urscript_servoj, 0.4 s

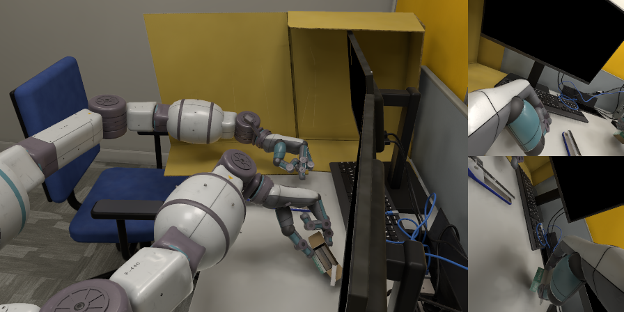R joints 142 -8 -90 75 37 -79 38, 892 337 71, 53 -37 -76, 74 65 20, 17, tips 21 32 153, 23 85 155, 9 56 79. L joints -16 94 55 76 163 -37 -15, 832 664 55, 38 -77 -51, -92 -34 -18, 0, tips 29 -54 100, 26 -59 153, 8 -54 93. Torso joints 109. Camera 866 -420 671, -19 87 -46, 98 22 1
servoj([2.4787, -0.1480, -1.5701, 1.3089, 0.6411, -1.3836, 0.6683]) # right
rq_move(218) # right
set_thumb([0.021, 0.032, 0.153]) # right
set_index([0.023, 0.085, 0.155]) # right
set_middle([0.009, 0.056, 0.079]) # right
servoj([-0.2874, 1.6453, 0.9554, 1.3179, 2.8408, -0.6518, -0.2637]) # left
rq_move(255) # left
set_thumb([0.029, -0.054, 0.100]) # left
set_index([0.026, -0.059, 0.153]) # left
set_middle([0.008, -0.054, 0.093]) # left
set_torso([0.109])

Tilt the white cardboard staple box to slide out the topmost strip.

servoj([2.4793, -0.1193, -1.5962, 1.3690, 0.6092, -1.3207, 0.6086]) # right
rq_move(250) # right
set_thumb([0.022, 0.041, 0.151]) # right
set_index([0.024, 0.077, 0.153]) # right
set_middle([0.009, 0.055, 0.080]) # right
set_thumb([0.030, -0.055, 0.100]) # left
set_index([0.026, -0.060, 0.153]) # left
set_middle([0.009, -0.054, 0.093]) # left
